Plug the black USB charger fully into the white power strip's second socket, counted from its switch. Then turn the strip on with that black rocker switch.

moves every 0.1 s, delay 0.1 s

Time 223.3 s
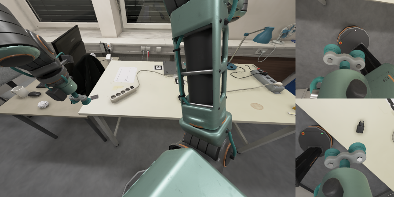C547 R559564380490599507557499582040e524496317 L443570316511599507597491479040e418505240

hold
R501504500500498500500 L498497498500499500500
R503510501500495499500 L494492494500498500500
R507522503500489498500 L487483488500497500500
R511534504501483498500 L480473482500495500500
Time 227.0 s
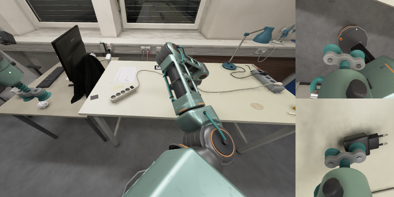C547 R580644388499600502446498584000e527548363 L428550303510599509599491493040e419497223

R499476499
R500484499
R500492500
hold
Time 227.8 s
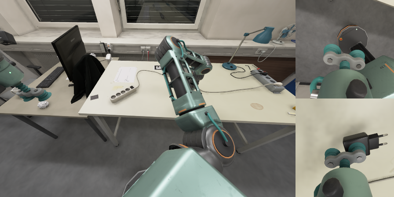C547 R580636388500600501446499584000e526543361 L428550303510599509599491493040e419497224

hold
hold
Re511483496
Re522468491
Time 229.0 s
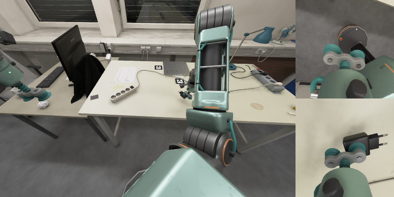C547 R580636388500600500447500585000e560518348 L428550303510599509599491493040e419497223

R500500499498499498500e539497487
R497500500499498498500e526499491
R491499501501495498500e502497497
R482497502504490497500e485493499
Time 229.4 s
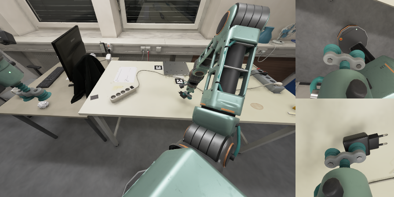C547 R578636388500600502444498583000e571517344 L428550303510599509599491493040e418497224

R471495504508483496500e477489498
R464494504511478495500e472488498
R460493504513476494500e468488497
R458493505513475493500e465489497
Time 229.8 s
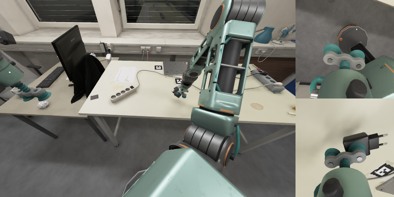C547 R564633390502598521421489561000e561513342 L428550303510599509599491493040e419496224

R458493505513475491500e461491498
R458493506514476489500e457493498
R458492506514477487500e453496497
R458492505514477486500e447499496
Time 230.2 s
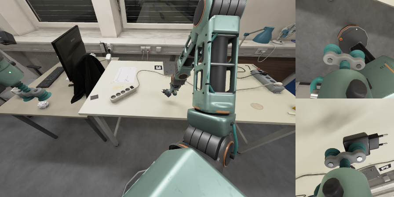C547 R545630393503590543403492525000e545510341 L428550303510599509599491493040e419496224

R458492505514478485500e442502494
R459493505514479483500e437506491
R459492506515480482500e432510486
R459492506515482481500
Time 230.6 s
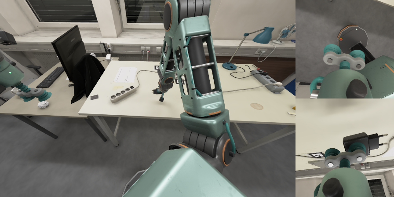C547 R527627395504578563401512491000e521511338 L428550303510599509599491493040e419497224

R459492506515483479500
R458492506515483478500e433525474
R458492506515484478500e438529472
R458493507516486477500e445532474
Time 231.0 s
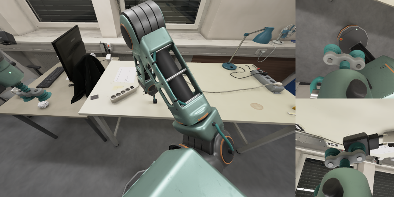C547 R510624397505563577413540473000e501517331 L428550303510599509599491493040e419497224

R458493507516487476500e459534483
R458493506516489475500e470532491
R458493506516490475500e476534498
R457493507517491475500e478536502
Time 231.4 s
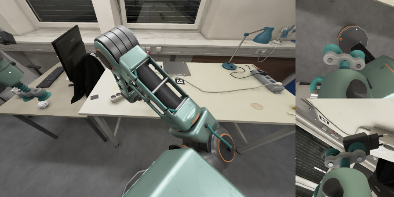C547 R489620400507540591443577470000e482530323 L428550303510599509599491493040e419497224

R457493507517492474500e481539505
R457494507517493473500e479543501
R458495507517495474500e473546490
R457496507515497476500e471548483
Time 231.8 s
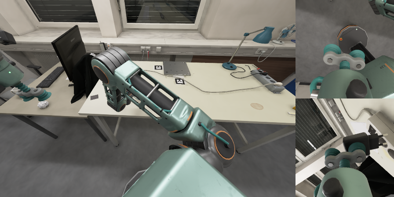C547 R470618403507517598480597485000e474544323 L428550303510599509599491493040e419496223

R455499506513498481500e477545486
R460501505510498487500e486540496
R472502505506499493500e494528503
R485501505e498517505
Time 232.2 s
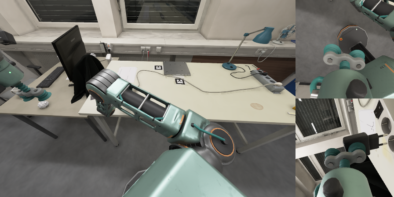C547 R453618404508504600501600495000e469557320 L428550303510599509599491493040e419497224

R495500503
hold
R501499500504499500500
R501500500505500500500
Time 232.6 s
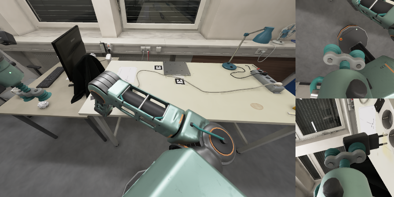C547 R452618405507504600501600496000e468558321 L428550303510599509599491493040e419497224

R500500501505500501500
hold
R501500500504500500500
hold
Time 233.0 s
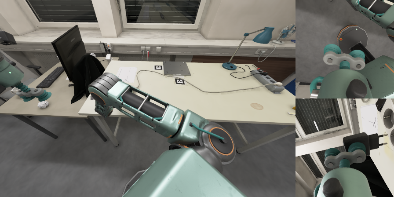C547 R452618405507501600500600499000e468560320 L428550303510599509599491493040e419497224

hold
R499502500
R498505499
R498509499503501500500
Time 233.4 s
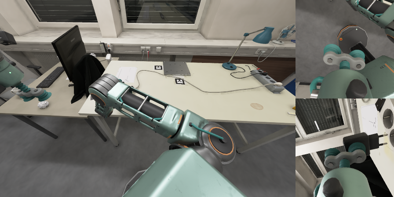C547 R451619405507501600500600499000e468561320 L428550303510599509599491493040e419497224

R499512499
R500513499
R500513499
R500511500
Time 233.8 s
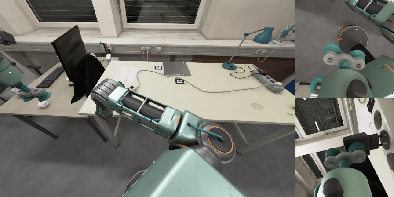C547 R451625404508500600500600500000e467567320 L428550303510599509599491493040e419497224

R500508500
R500505500
R501504500
hold
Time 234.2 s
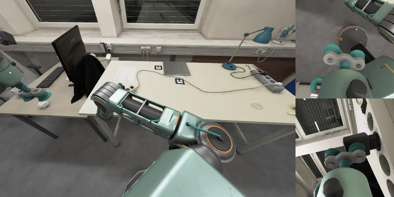C547 R451628404508500600500600500000e467569320 L428550303510599509599491493040e419497224

hold
R500501501
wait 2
R500503501
R500505501
R501508502
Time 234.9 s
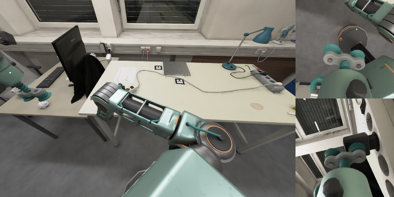C547 R451628405508500600500600500000e467571321 L428550303510599509599491493040e419497224

R501512504
R501513505
R501516506
R501517507
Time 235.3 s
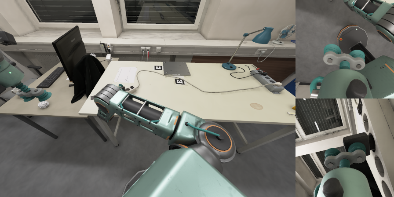C547 R451630406508500600500600500000e467573322 L428550303510599509599491493040e419497225

R501518508
hold
hold
hold
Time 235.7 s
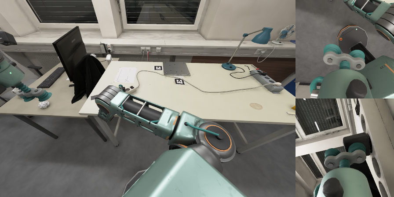C547 R450631407508500600500600500000e467575323 L428550303510599509599491493040e418497226

R501512505
R501510503499500500530
R500507502
R500504500
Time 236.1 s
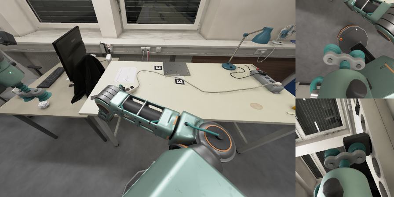C547 R451631406508502600499600498000e467572322 L428550303510599509599491493040e419497225

R500500498
R500495495
R501489493498498499500
R503484496492496498500
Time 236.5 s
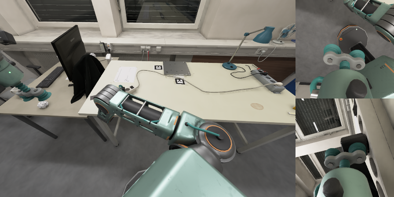C547 R451631403508502600500600498040e467570320 L428550303510599509599491493040e419496223

R507481508485493496500e519442518
R510480520479490495500e536429530
R513484529475487495500
R515490534473485495500
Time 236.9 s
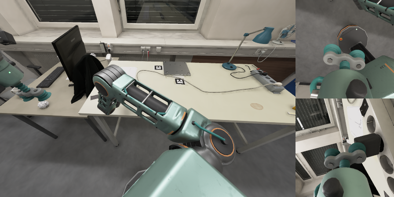C547 R454623408497526597508596475040e480543330 L428550303510599509599490493040e419496224

R515498535473484496500
R514506535473483496500
R513514532474482496500
R511518527477482497500
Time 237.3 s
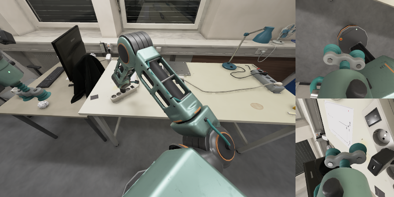C547 R459623422482557580521582447040e496532341 L428550303510599509599491493040e419496224

R508515519483486498500
R505511511489491499500
R502506504494496500500
hold
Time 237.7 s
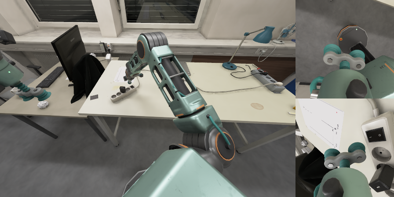C547 R463629431470576558536565433040e509536351 L428550303510599509599491493040e419496223

hold
hold
R501505502
R502509503
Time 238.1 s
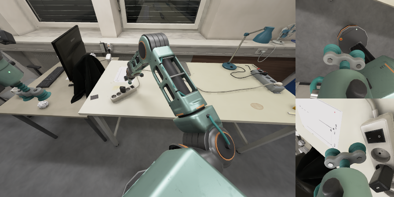C547 R463630431469576557536564433040e509537352 L428550303510599509599491493040e419496224

R502512504
R501514504
R500514504
R498510505
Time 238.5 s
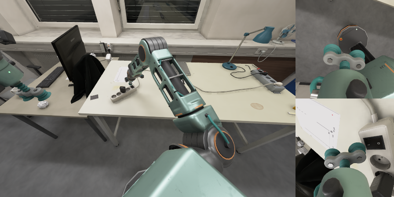C547 R464636432470577557536564433040e508542354 L428550303510599509599491493040e419496223

R498508504
R499506503
R499503502
hold
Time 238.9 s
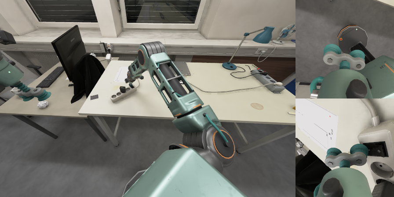C547 R463638434470577557536564433040e508545354 L428550303510599509599491493040e419496223

hold
hold
R501495497
R503489495
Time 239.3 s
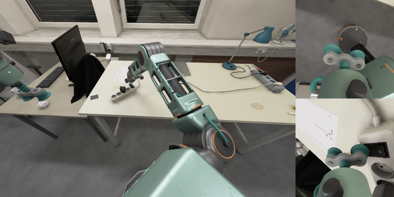C547 R463638434470577557536564432040e508544354 L428550303510599509599491493040e419496223

R505476492
R506464489
R507456486e514461486
R508454486
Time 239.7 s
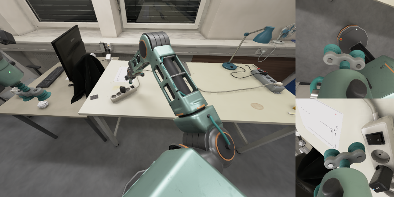C547 R466624429469576557536565433040e512531350 L428550303510599509599491493040e419496224

R506462489
R504474493
R502487497
R500496499
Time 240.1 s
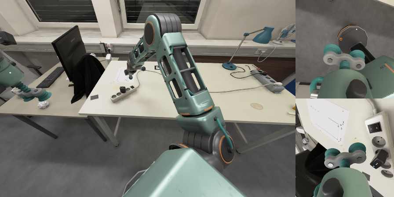C547 R468612426469576557536565433040e515522345 L428550303510599509599491493040e419497224

hold
hold
hold
hold
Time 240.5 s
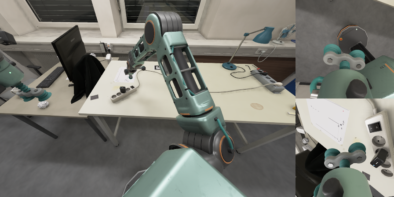C547 R468612426469577557536564433040e515522345 L428550303510599509599491493040e419497223

hold
hold
hold
hold
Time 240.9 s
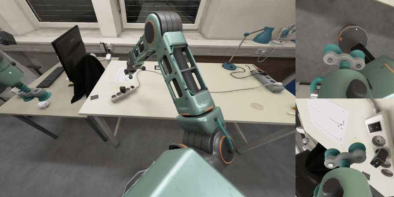C547 R467612426469577557536564433040e515522345 L428550303510599509599491493040e419497223

done
